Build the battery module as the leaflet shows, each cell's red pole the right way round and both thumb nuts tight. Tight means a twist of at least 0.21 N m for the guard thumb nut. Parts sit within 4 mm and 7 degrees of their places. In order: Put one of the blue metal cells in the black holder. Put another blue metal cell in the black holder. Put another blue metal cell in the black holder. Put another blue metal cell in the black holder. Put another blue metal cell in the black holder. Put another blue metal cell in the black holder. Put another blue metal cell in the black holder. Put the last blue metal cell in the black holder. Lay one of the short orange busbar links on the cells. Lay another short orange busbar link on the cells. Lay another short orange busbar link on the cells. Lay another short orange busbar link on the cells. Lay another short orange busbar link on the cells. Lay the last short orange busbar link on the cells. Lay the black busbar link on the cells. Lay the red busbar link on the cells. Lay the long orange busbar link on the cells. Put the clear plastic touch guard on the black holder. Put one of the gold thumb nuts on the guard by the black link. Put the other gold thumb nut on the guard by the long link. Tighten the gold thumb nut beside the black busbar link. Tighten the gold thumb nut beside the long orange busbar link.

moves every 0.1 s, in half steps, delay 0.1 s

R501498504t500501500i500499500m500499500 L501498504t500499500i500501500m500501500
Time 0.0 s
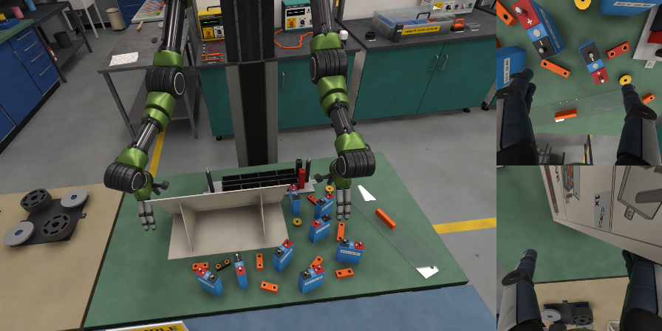C542 R404681400500600500508500400126t500425646i512574647m488574647e425597463 L560682404500600500492500600126t500575645i512426647m488426647e555595468

R498498504497498500500t500509500i500491500m500491500 L500494503503502500500t500491500i500509500m500509500
R495498504492496503500t500512500i500488500m500488500 L500490503506506501500t500488500i500512500m500512500
R489496509484490505500t500511500i500489500m500489500 L498482501510514503500t500489500i500511500m500511500
R484490515476484509500t500510499i500490499m500490499 L498476504514526502500t500489500i500511500m500511500
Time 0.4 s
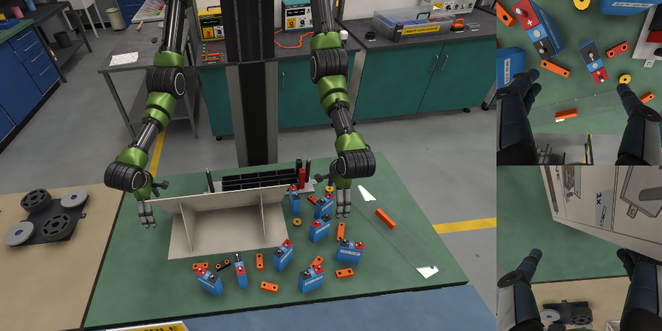C542 R404681400499600497510497400108t500436646i512562647m488562647e425600465 L559681404500600503495497600109t500564646i512438647m488438647e555593466

R477484523471476512500t500511500i500489500m500489500 L498470504515536503500t500489500i500511500m500511500
R473478527468472515500t500511500i500489500m500489500 L498468507517544505500t500489500i500511500m500511500
R468476530472466517500t500512500i500488500m500488500 L497470510515548506500t500489500i500511500m500511500
R465472533482462516500t500511500i500489500m500489500 L496470508513550507500t500489500i500511500m500511500
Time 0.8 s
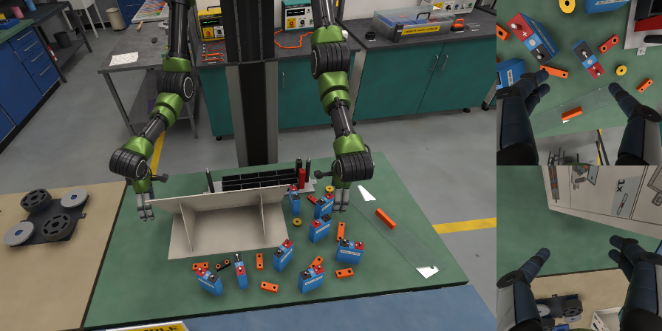C542 R400679403494598482523483404082t500450646i512549647m488549647e428610480 L559677404499599511515489598083t500551646i512450647m488450647e553585459

R460470534494458515500t500511500i500489500m500489500 L495476509513550507500t500489500i500511500m500511500
R457468536504456512500t500511500i500488500m500488500 L496480508511552507500t500489500i500511500m500511500
R457468536515454509500t500512500i500488500m500488500 L496486508509552508500t500489500i500512500m500512500
R458468538519454505500t500504500i500498500m500498500 L496490511507552509500i500507500m500507500
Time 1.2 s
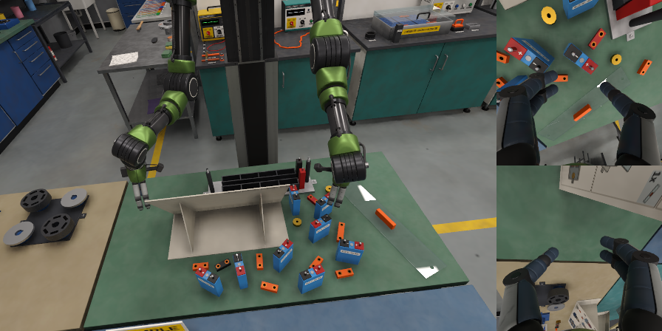C542 R393674408493597479546484412055t500463646i512535647m488535647e429614488 L558674404499598517541485590057t500537646i512464647m488464647e551581456

R461464538522454503500t500510498i500493499m500493499 L496494511507552509500t500491498i500507499m500507499
R465464540524454501500t500504500i500495500m500495500 L496494511506552511500t500496500i500504500m500504500
R468462543524454499500t500509498i500492499m500492499 L496496511503552510500t500492498i500507499m500507499
R471462543523454497500t500520494i500484496m500484496 L496496511500552510500t500482495i500515497m500515497
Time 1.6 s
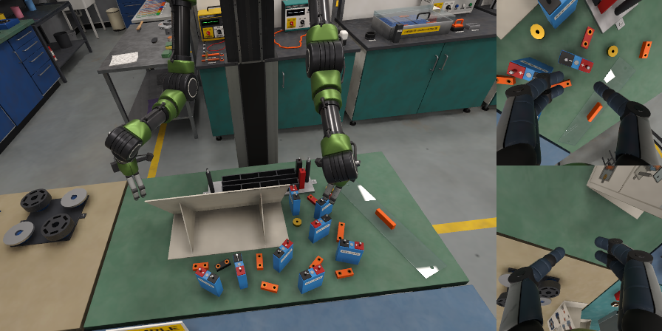C542 R388669414496599489566495425041t500471645i512529646m488529646e428615489 L558674405498598521565485574042t500529645i512471647m488471647e548587460

R475462545520452497500t500505499i500496499m500496499 L497498510495550509500t500495499i500504499m500504499
R476460547518452496500t500494502i500504501m500504501 L497498510489548509500t500506502i500497501m500497501
R481458550513450497500 L497498510482546506500
R485456552507450499500 L496498511478546504500
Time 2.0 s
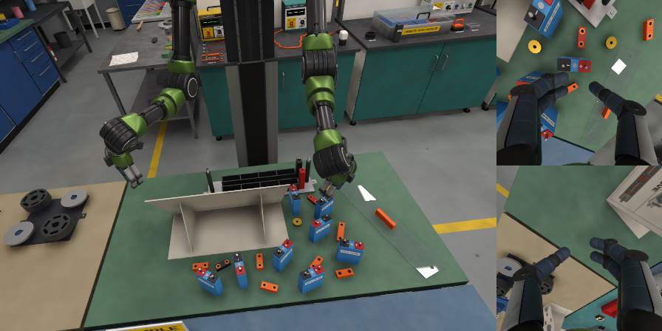C542 R384663420500600499583499444036t500473645i512527646m488527646e428616493 L557674406499598517583491556037t500527645i512474646m488474646e547598471

R489456557503448500500 L497498512474546503500
R492454557500448500500 L497498510474546503500
R497454558500448500500 L497498510478548502500
R503454556500448500500 L498498507483550501500
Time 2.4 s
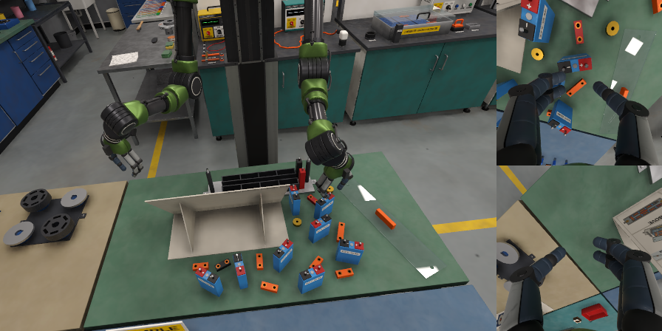C542 R382657429500600500595500468040t500471645i512529646m488529646e430619502 L556673407500600505594499535041t500530646i512472647m488472647e546608484

R509456557501448502500 L496498508488552501500
R513456556501446502500 L498498507493552501500
R516458556500446500500 L496498508497552500500
R520458555500448500500 L498500507497552500500
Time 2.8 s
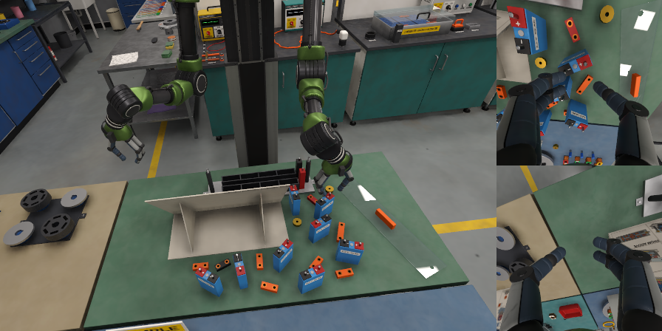C542 R384650437500600500600500496040t500471645i512529646m488529646e434621512 L556673408500600500600500508041t500530646i512472647m488472647e546613492

R525460554500448500500 L497500505499554498500
R529460553498448501500 L498500507499554498500
R534460552500448500500 L495498507500554500500
R535462551500448500500 L496498508500554500500
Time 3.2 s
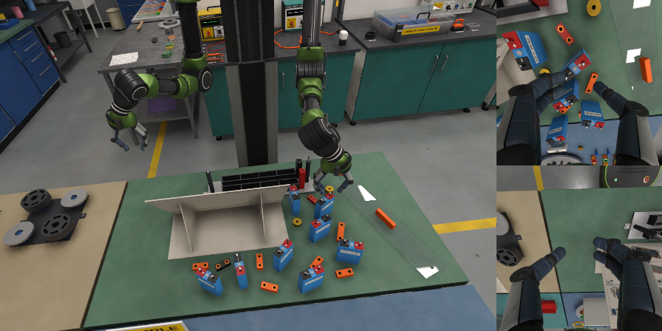C542 R388644445500600500597500523041t500471645i512529646m488529646e438623522 L555673408500600500598500480041t500530646i512472647m488472647e546615498

R539464550500448500500 L495498507498554501500
R541466549500446500500 L495500507498554501500
R544468547500448500500 L497498505498552501500
R545468544500450500500 L495498507500552500500
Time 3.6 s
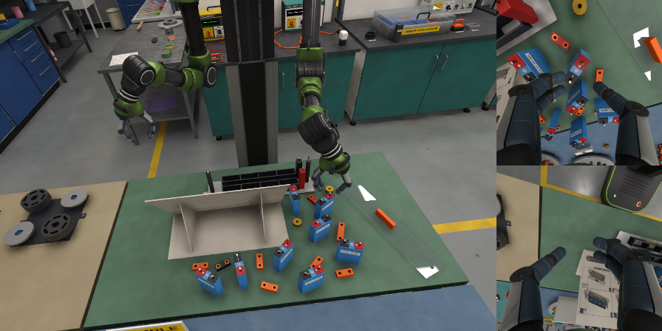C542 R394639452500600500587500549041t500471645i512529646m488529646e442622531 L554673409500600500588500453041t500530646i512472647m488472647e547617503

R540474538500458500500 L497498505499552498500
R532480528500466500500 L495502507499554498500
R522488518499476498500 L497510505497550500500
L497522505498544501500
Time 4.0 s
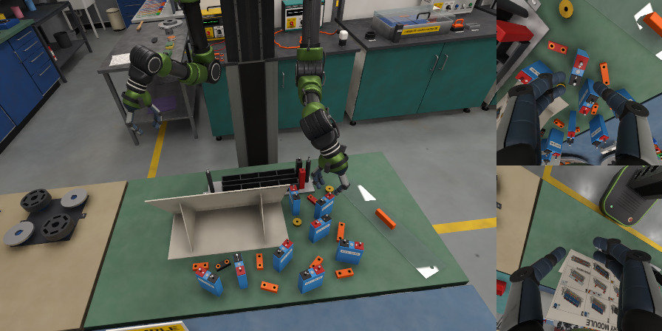C542 R399636457499600500575500566041t500471645i512529646m488529646e445622537 L553674410501600500572500430041t500530646i512472647m488472647e547619508

R505496506 L497528505498534501500
L498528504498522501500
R500498503500500500500 L498520504500512500500
L500512503500506500500
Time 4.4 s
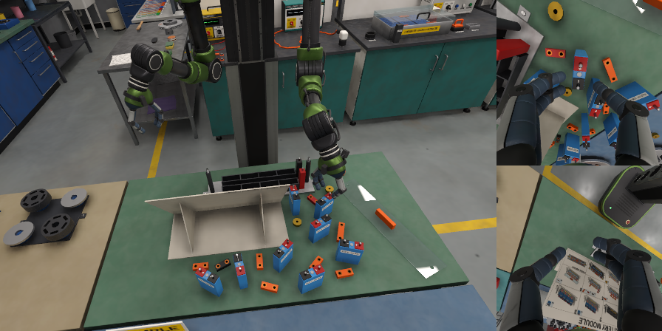C542 R400635457500600500574500568041t500471645i512529646m488529646e445622537 L553678410500600500561500420041t500530646i512472647m488472647e548620510

hold
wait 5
R501498504 L501498504
hold
hold
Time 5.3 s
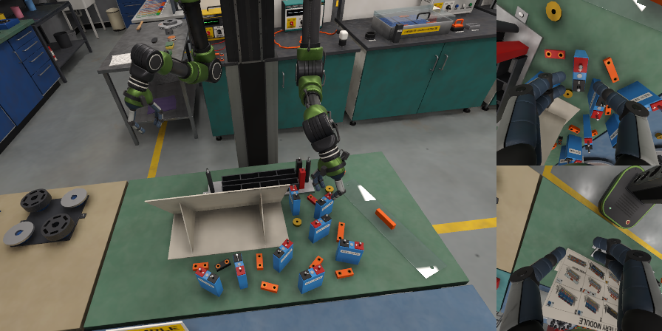C542 R400635457500600500574500568041t500471645i512529646m488529646e445622537 L553679410500600500560500420041t500530646i512472647m488472647e548620511

hold
hold
L501490502
L500482500500498500500
L500480500
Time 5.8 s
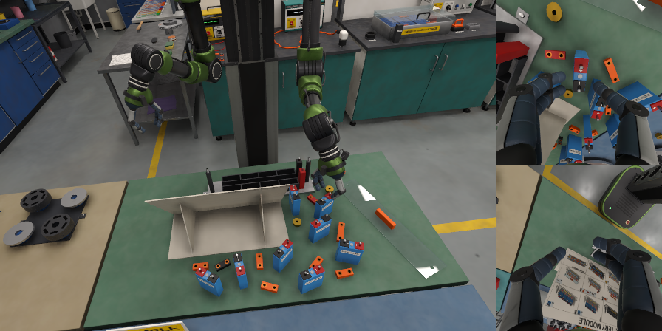C542 R400635457500600500574500568041t500471645i512529646m488529646e445622537 L553678410500600500560500420041t500530646i512472647m488472647e548620511

hold
L500498500500498500500
L500510500
L501514502
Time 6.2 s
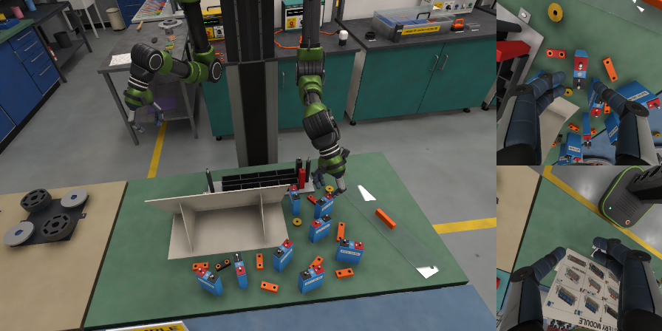C542 R400635457500600500574500568041t500471645i512529646m488529646e445622537 L553676410500600500561500420041t500530646i512472647m488472647e548620510

L501514502
hold
hold
hold
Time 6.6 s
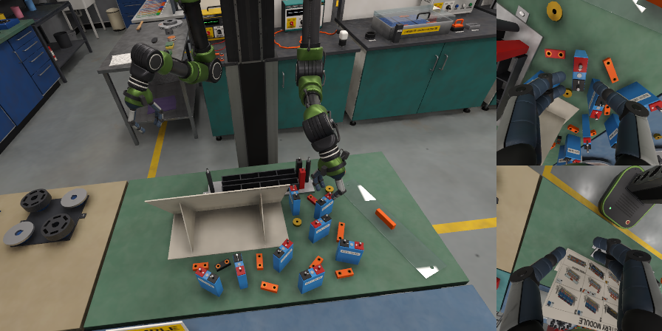C542 R400635457500600500574500568041t500471645i512529646m488529646e445622537 L553679410500600500561500421041t500530646i512472647m488472647e548620510

hold
L500508503
L498518501498498501500
L498532501
L500544500t500496500i500504500m500504500
